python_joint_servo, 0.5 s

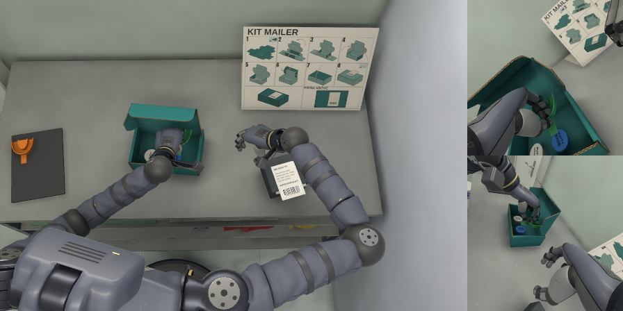R joints 76 66 -89 99 107 -48 -25, 510 -254 140, -14 11 -98, 63 77 0, 45, tips 15 17 125, 24 77 125, 7 77 125, -10 40 66, -21 39 59. L joints 29 2 -51 103 -15 -90 51, 530 -31 101, 20 0 -98, -98 -2 -20, 4, tips 15 -42 124, 23 -61 125, 7 -60 125, -10 -43 56, -22 -42 51. Torso joints 774. Base. Camera 40 -238 1314, 36 2 -93, 9 -100 1
right.servo_j([1.326, 1.155, -1.547, 1.735, 1.866, -0.837, -0.431])
right.gripper.move(0.045)
right.move_thumb(0.015, 0.017, 0.125)
right.move_index(0.024, 0.077, 0.125)
right.move_middle(0.007, 0.077, 0.125)
right.move_ring(-0.010, 0.040, 0.066)
right.move_little(-0.021, 0.039, 0.059)
left.servo_j([0.504, 0.038, -0.894, 1.805, -0.254, -1.564, 0.886])
left.gripper.move(0.004)
left.move_thumb(0.015, -0.042, 0.124)
left.move_index(0.023, -0.061, 0.125)
left.move_middle(0.007, -0.060, 0.125)
left.move_ring(-0.010, -0.043, 0.056)
left.move_little(-0.022, -0.042, 0.051)
torso.move(0.774)
base.move(0.000, 0.000, 0.000)

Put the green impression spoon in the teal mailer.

right.servo_j([1.324, 1.157, -1.547, 1.735, 1.868, -0.836, -0.435])
right.move_middle(0.006, 0.077, 0.125)
right.move_little(-0.021, 0.039, 0.060)
left.servo_j([0.547, -0.008, -0.905, 1.525, -0.104, -1.486, 0.952])
left.gripper.move(0.000)
left.move_thumb(0.015, -0.050, 0.121)
left.move_index(0.023, -0.058, 0.124)
left.move_middle(0.006, -0.056, 0.123)
